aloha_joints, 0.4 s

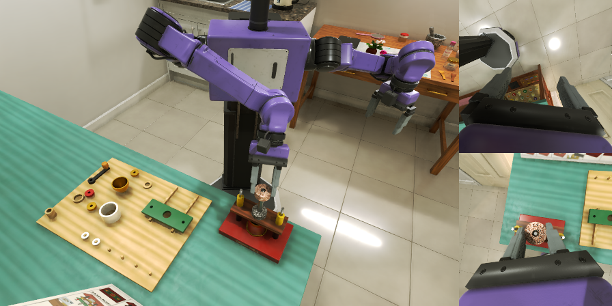R joints 124 9 58 97 -69 -75 -64, 550 -1 1016, 50 -9 -86, -17 -99 0, 42. L joints 134 113 71 137 -15 -159 37, 291 409 1051, 0 0 -100, 87 50 0, 94. Torso joints 758. Base. Camera 978 -98 1553, -72 1 -69, 0 100 2
[2.336, 1.972, 1.241, 2.391, -0.265, -2.767, 0.653, 1.00, 2.165, 0.157, 1.016, 1.688, -1.197, -1.306, -1.118, 0.45, 0.758, 0.000, 0.000, 0.000]

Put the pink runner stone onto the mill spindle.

[2.336, 1.973, 1.241, 2.391, -0.265, -2.767, 0.653, 1.00, 2.155, 0.150, 1.006, 1.689, -1.214, -1.293, -1.110, 0.34, 0.758, 0.000, 0.000, 0.000]
